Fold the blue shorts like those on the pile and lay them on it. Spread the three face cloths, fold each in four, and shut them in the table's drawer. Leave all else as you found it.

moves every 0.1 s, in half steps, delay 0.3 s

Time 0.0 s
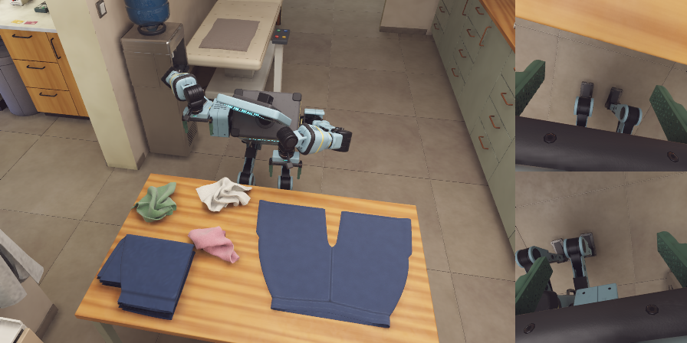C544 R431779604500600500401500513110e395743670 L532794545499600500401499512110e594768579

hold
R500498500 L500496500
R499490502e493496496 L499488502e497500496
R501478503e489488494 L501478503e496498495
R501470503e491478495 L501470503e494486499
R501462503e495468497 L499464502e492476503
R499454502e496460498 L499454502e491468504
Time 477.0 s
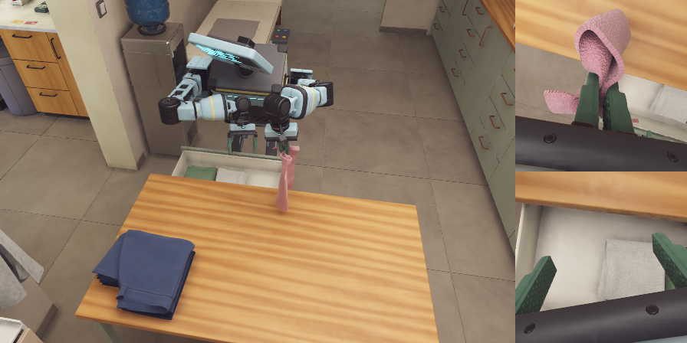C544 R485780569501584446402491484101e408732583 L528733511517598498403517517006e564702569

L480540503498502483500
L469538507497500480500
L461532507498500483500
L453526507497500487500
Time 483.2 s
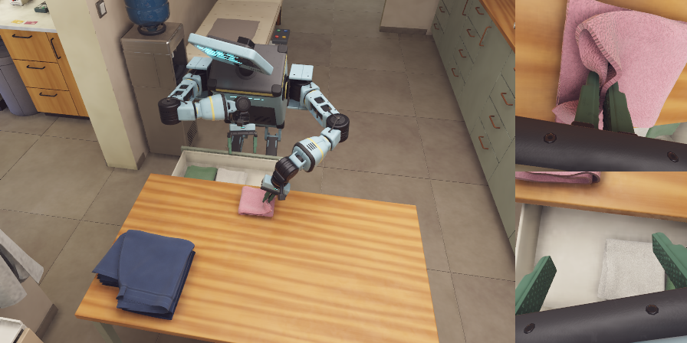C544 R485780569501584446402491484101e408732583 L510802515463593505408463511006e585741565

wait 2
L502500501499500497510
L504500500500500496512
L505500498500500496500
L508498497499500493512
L510498498498500490500
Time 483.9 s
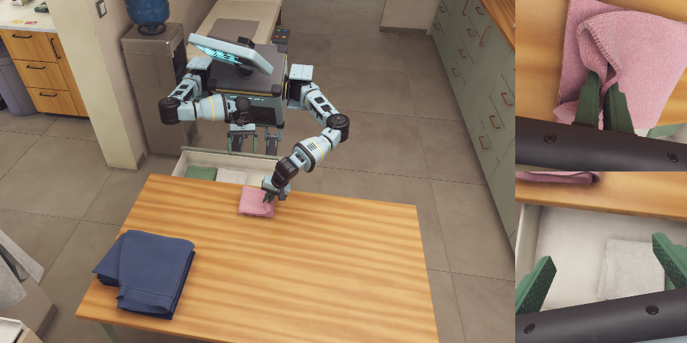C544 R485780569501584446402491484101e408732583 L510802515463593505408463511006e586741565

L509498500498500490512
L507498499498500490500e494484499
L508498497498500490512
L508498497499500493500
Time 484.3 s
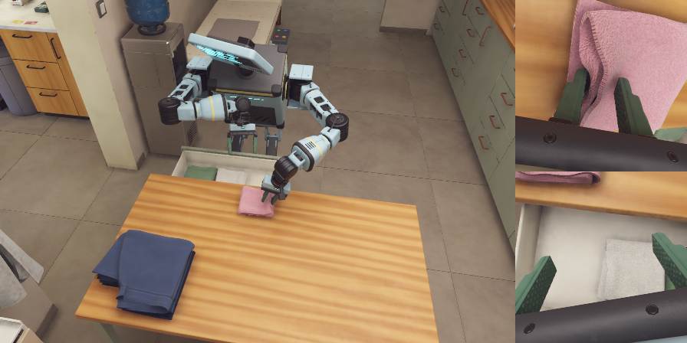C544 R485780569501584446402491484101e408732583 L512801515469595504406469512030e585739565

L509500500500500491511
L509500500498500490500
L507498499497500492506
L507498499499500493500
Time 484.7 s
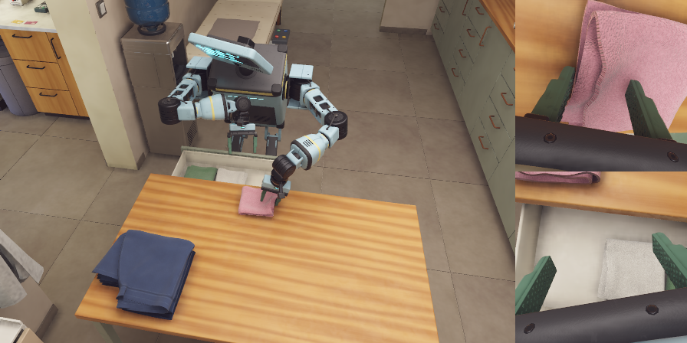C544 R485780569501584446402491484101e408732583 L514801515475597503404475512054e583737565

L505498498
L503500499499500497500
hold
hold
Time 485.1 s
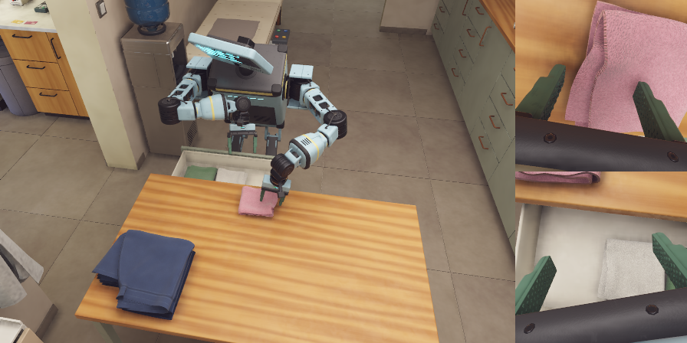C544 R485780569501584446402491484101e408732583 L516801515482598502402481512072e582736564

hold
L497502501
L495506502501500498500
L493512501
L493514501499500497500
